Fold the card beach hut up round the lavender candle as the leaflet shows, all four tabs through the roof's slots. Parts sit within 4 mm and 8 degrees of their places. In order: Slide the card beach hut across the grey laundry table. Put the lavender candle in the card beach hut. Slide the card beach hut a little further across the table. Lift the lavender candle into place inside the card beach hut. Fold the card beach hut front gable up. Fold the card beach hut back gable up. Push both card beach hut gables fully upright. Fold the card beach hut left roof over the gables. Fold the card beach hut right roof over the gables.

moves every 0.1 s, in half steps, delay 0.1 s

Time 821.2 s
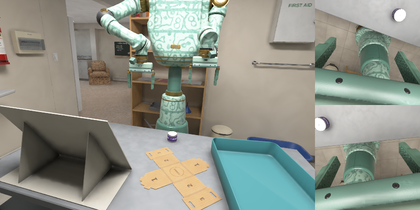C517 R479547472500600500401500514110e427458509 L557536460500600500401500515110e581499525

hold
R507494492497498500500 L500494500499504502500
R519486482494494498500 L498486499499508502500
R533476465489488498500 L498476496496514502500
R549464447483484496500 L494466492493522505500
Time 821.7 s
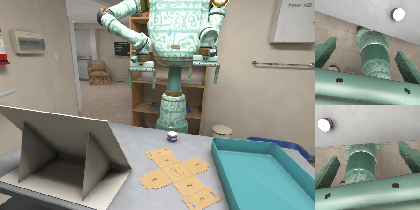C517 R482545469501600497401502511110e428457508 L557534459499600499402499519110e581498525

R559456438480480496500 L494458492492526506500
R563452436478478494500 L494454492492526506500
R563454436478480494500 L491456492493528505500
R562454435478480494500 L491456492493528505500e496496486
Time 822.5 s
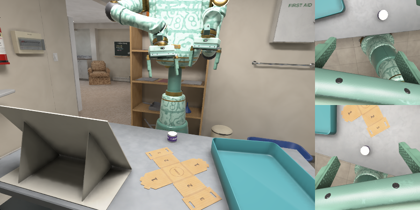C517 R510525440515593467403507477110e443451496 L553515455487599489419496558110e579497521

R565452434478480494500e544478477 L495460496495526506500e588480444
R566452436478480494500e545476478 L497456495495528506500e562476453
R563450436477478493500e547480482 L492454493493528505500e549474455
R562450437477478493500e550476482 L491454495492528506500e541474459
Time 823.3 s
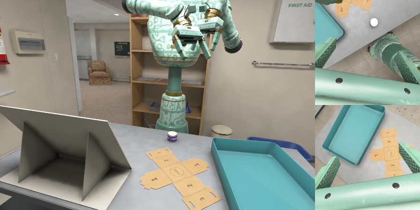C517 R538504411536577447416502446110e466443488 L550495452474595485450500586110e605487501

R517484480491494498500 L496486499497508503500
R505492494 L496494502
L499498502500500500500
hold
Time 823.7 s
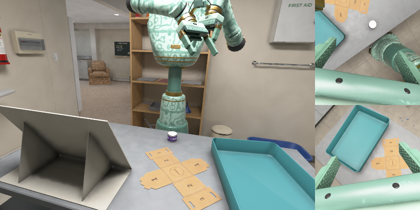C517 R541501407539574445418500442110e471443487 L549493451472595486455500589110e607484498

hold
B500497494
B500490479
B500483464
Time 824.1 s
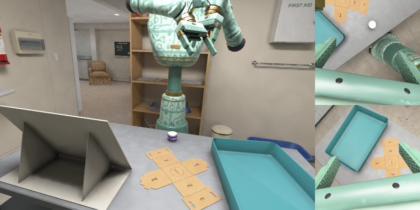C517 R539501407538574445417500444110e470443488 L547493451471595486456500590110e606484498

B499480458
L490498502 B499481462
B500488476
hold
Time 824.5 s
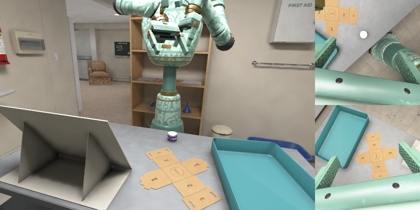C517 R511501409532574440411501454110e454443497 L524493452471595490467500594110e591484491

hold
hold
hold
hold
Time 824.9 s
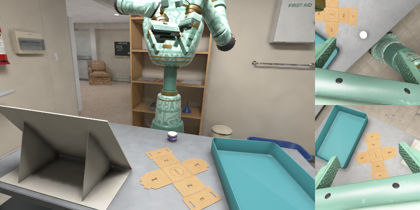C517 R513501409531574440411500454110e453443498 L526493452470595490467500594110e589484490

hold
hold
hold
hold
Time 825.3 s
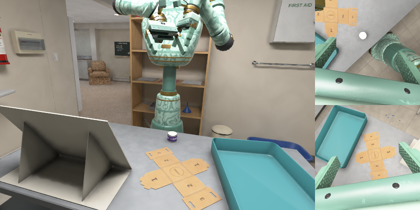C517 R511501409531574440411500454110e452443498 L525493452470595490467500594110e588484490

hold
R496500502 L496500502
R499504502 L499506502e515496492
R502512501e500506497 L502512501e530492481
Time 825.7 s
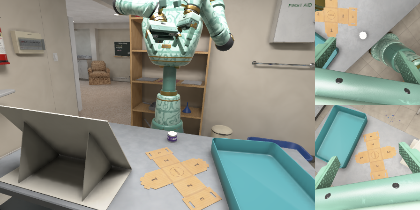C517 R511501409531574440411500454110e453443498 L525493452470595490467500594110e589484491

R503520500e500512497 L504518501e532496478
R502524501e500518497 L503524500e529502482
R499530502e498526499 L499530502e526508483
R497534500e500532497 L499536502e523514483
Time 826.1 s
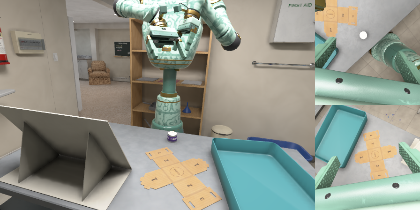C517 R512506409531574440411500454110e453446498 L525498452470595489467500594110e595484487

R499542502e500536497 L499540502e520520486
R502546501e501538498 L502546501e519524490
R502548501e503542500 L502548501e517528493
R500544500e501540498 L500546500e514528493
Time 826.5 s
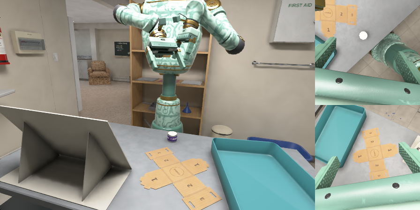C517 R511517409531574440411500454110e453454498 L525508452470595490467500594110e600488484

R499542502e500538497 L500542500e512526492
R499540502e498538499 L500540503e511528491
R500540500e497538497 L502538501e509530492
R500538500e498536496 L500538500e508530491
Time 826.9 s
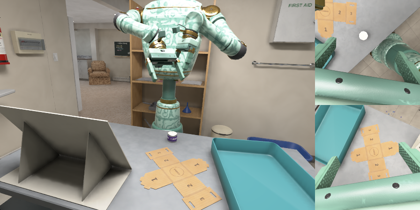C517 R511526409531574440411500454110e453463497 L525518452470595490467500594110e603494482

R500540503e497538497 L500542500e508530491
R499542502e497540497 L500542500e507530492
R500540500e498538496 L499538502e507530492
R500540500e498538496 L500538503e507530492
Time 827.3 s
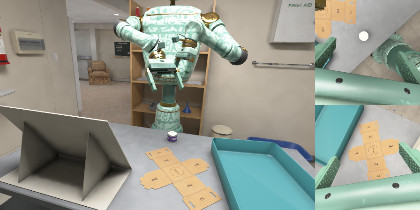C517 R511536409531574440411500454110e452471497 L525527452470595490467500594110e604501480

R502540501e497538497 L502540501e507532492
R499542502e495540496 L500542500e505534494
R499540502e495538496 L500540500e504532493
R502538501e497536495 L499538502e505532491
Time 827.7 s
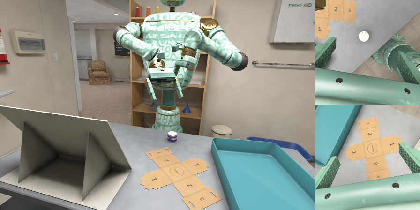C517 R511545409531574440411500454110e452480496 L525536452470595489467500594110e606509479

R502540501e497538495 L500540503e505534491
R500544500e497542495 L502546501e507536492
R500542500e497540495 L500542500e505534491
R499542502e497540495 L500542500e504534493
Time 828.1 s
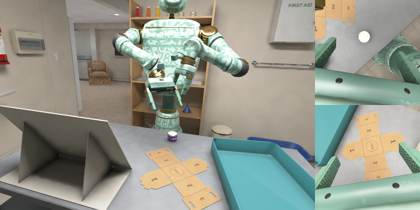C517 R511555409531574440411500454110e451489495 L525546452470595489467500594110e607516477

R499538502e494536495 L500536500e504532493
R499536502e495534493 L500534503e504532490
R500538500e495538493 L500540503e504532490
R500542500e495540493 L500544500501500498500e504534493
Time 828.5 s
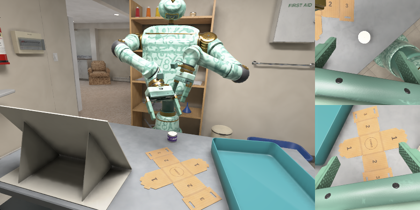C517 R511563409531574440411500454110e450497493 L525555452470595490467500594110e608524475

R500540500e495538493 L500540500e502534491
R500536500e494534492 L500536500e505532491
R500538503e494536492 L502538501e505532491
R500538503e494536492 L502536501e505532491
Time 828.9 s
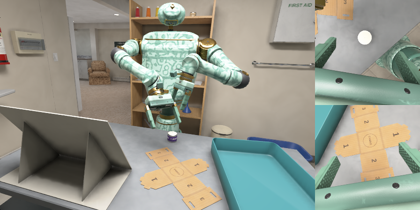C517 R511572409531574440411500454110e448505492 L525564452471595490467500594110e609531473

R500536500e494534492 L500536500e505532491
R500538500e494536492 L499538502e504534490
R500538500e492536491 L499538502e504534490
R499538502e492536491 L499538502e506532490
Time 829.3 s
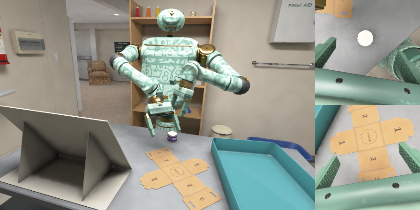C517 R511581409531574440411500454110e447513490 L525572452471595490467500594110e609538471

R500538503e492536491 L500538500e506532490
R500538500e494536489 L502538501e506532490
R500538500e494536489 L502538501e505534488
R500538500e492534488 L500538500e505532488
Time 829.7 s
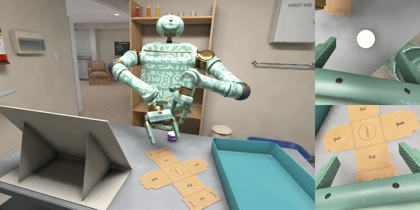C517 R511590409531574441411500454110e445521488 L525581452471595490467500594110e610546469

R499538502e492536488 L499538502e505532488
R499534502e491534489 L500536503e505528485
R502528501e492530488 L500528500e505524485
R502524501e492524488 L500522500e503522484
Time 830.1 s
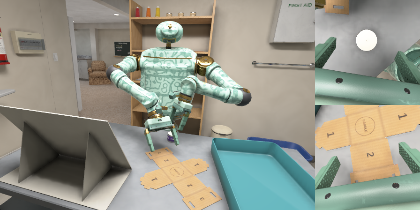C517 R511598409531574441411500454110e443529485 L525590452471595490467500594110e611552466

R500516500e495516490 L500516503e503514487
R499510502e497508495 L500510503e504504493
R500502503 Le505496497
hold
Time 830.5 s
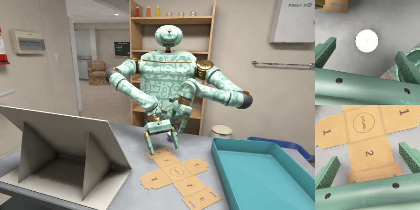C517 R511601409531574441411500454110e442533483 L525593452471595490467500594110e612555463

R502500501
hold
hold
R499508502 L497512500499500502485
R497516503 L494524498
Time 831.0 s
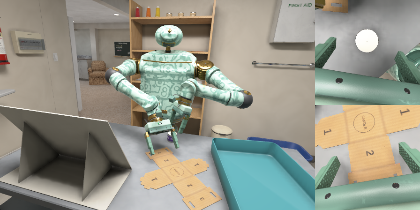C517 R511601409531574441411500454110e442533483 L525593452471595490467500594110e612555463

R495524506 L491536495
R495528506 L488544495
R496528505500498500500 L487542497
R497524503 L490534499
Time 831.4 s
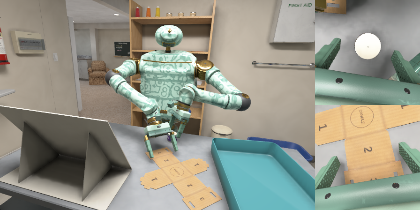C517 R511606410531574441411500454110e442536484 L523600451470595490467500594095e610560464

R499514502 L493522499
R500508503 L496512499
hold
R500504503500500500500
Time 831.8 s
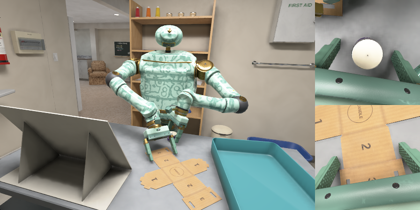C517 R510609410532574441412500453110e442538484 L521606451470595490467500594095e609563466

hold
hold
R500504503502500501485 L500500500500500500460
L500500500500500500460
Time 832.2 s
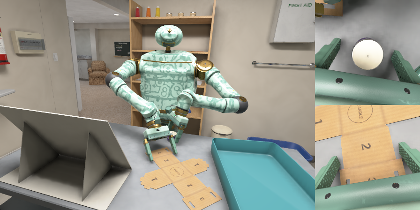C517 R510609410532574440412500453110e441538484 L521606450470595489467500594095e609563466

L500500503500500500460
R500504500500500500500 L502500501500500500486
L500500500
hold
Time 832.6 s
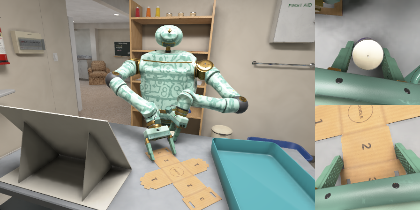C517 R510609411532574440412500453097e442538484 L521606451470595489467500594049e609563466

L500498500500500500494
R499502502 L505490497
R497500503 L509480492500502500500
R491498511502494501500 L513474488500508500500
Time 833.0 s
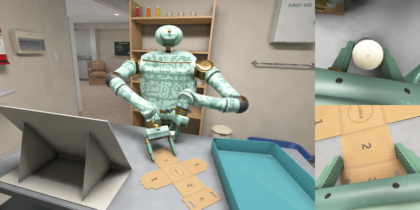C517 R510609411532574440412500453097e441538484 L522605450470595490467500595049e609562465

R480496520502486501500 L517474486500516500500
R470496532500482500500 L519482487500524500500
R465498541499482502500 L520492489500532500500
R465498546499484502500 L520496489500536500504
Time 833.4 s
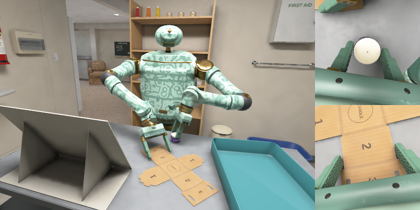C517 R505609416537574444417500444097e435536486 L526600447469595494482500598049e613558465

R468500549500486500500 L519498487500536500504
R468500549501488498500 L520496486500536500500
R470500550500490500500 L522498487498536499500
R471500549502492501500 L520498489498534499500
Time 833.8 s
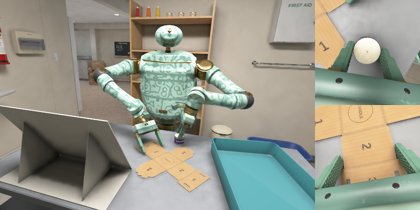C517 R498608427543574448423500436097e423534491 L530600444468595503510500599049e615557466

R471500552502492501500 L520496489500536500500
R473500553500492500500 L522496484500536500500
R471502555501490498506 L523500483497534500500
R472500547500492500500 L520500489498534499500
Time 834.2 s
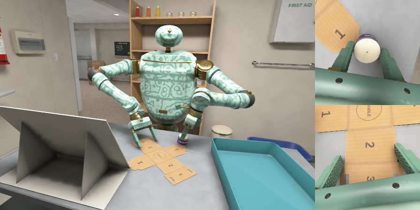C517 R492609438546574450427499432095e413534497 L535599441470595512537500593049e616555466

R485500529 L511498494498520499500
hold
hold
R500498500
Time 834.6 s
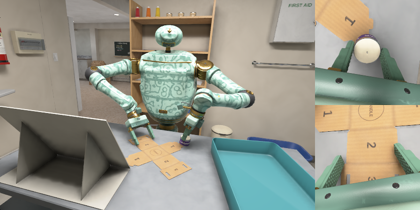C517 R489609443547574451428499430094e408533501 L537599440472595515549501587049e616555465

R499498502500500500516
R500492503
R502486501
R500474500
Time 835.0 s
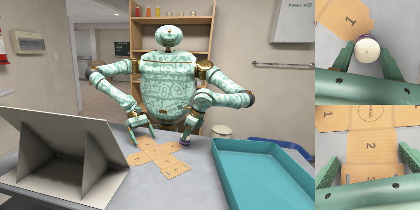C517 R489607443547574451428499430110e408533502 L537599440472595515549501587049e616555465

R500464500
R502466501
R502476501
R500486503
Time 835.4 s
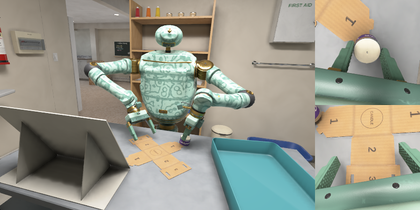C517 R489601443547574451428499430110e407528502 L537599440472595515548501587049e616555465

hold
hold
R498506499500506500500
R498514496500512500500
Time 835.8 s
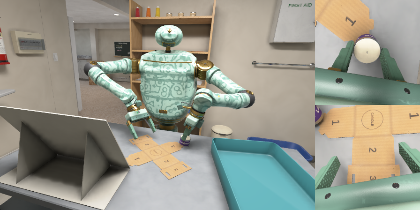C517 R489600443546574451428499431110e407526502 L537599440472595515548501587049e616555465

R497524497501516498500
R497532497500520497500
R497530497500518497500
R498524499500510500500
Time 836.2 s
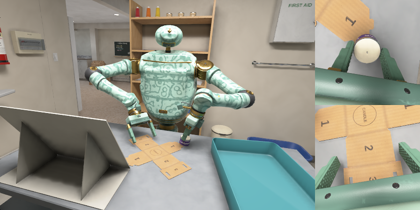C517 R488606442541574446419501441110e407534502 L537599440472595515548501587049e616555465

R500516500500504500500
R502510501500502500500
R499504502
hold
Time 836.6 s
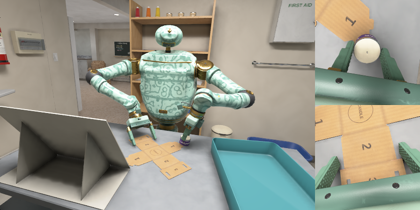C517 R488609442538574444418500443110e408538502 L537599440472595515548501587049e616555465

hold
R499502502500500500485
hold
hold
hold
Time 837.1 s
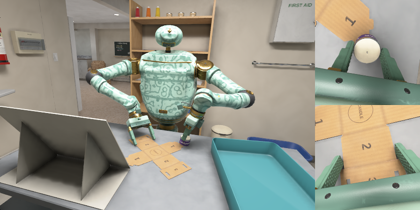C517 R488609442539573444418500443097e408538502 L537599440472595515548501587049e616555465

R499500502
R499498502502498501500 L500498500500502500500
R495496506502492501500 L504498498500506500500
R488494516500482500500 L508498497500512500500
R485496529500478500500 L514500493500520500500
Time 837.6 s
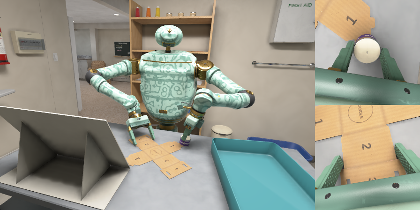C517 R487609443540574446419500441097e407537503 L537599439473595515550501586049e616555465

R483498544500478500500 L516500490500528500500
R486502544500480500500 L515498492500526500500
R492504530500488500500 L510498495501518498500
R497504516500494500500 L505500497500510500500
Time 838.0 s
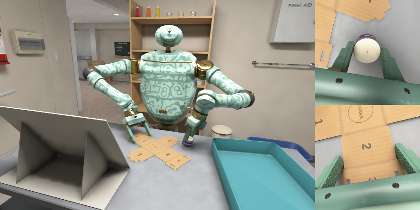C517 R484608451548574453430500429097e402533507 L540599438476595520565500576049e615554464

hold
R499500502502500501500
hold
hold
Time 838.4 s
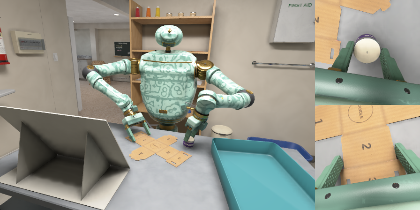C517 R483609453549574454432500427097e401532508 L541599437477595521568500573049e615554464

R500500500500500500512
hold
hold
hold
